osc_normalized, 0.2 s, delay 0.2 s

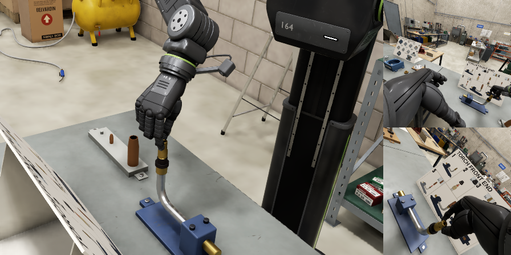R 647 -22 175, -1 0 -100, 99 11 -1, 0, tips 7 29 104, 17 47 105, 6 37 61, -8 34 54, -18 34 49. L 400 313 401, 32 -71 -63, -89 -45 6, 81, tips 13 10 103, 18 -89 104, 3 -89 105, -11 -90 102, -24 -88 86. Base. Camera 1141 381 570, -71 -50 -49, -61 79 9

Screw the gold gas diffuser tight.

[0.000, 0.000, 0.000, 0.000, 0.000, 0.000, 1.00, -0.010, -0.058, 0.014, -0.010, 0.057, 0.018, 0.000, 0.000, 0.000, 0.000, 0.000, 0.000, 0.000, 0.000, 0.000, 0.000, 0.000, 0.000, 0.000, 0.000, 0.000, -1.00, 0.000, 0.000, 0.000, 0.000, 0.000, 0.000, 0.000, 0.000, 0.000, 0.000, 0.000, 0.000, 0.000, 0.000, 0.000, 0.000, 0.000, 0.000]
